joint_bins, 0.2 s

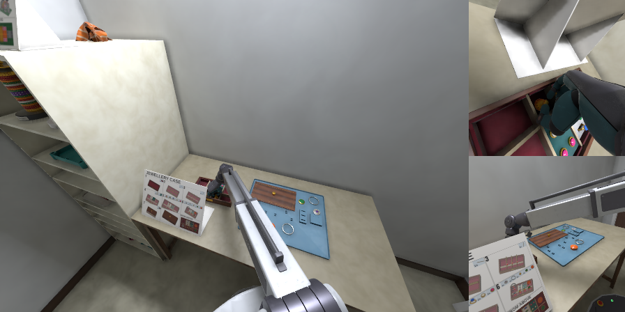R joints -4 74 244 30 -75 -96, 729 127 32, 1 -14 -99, -2 99 -14, 1, tips 18 33 104, 18 63 105, 7 35 82, -8 30 75, -18 31 67. Torso joints 703. Base. Camera 38 153 934, 76 -17 -63, -22 -98 0

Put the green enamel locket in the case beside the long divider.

128 128 128 128 128 128 2 128 128 128 128 128 128 127 128 130 128 129 130 128 128 128 128 128 128 128
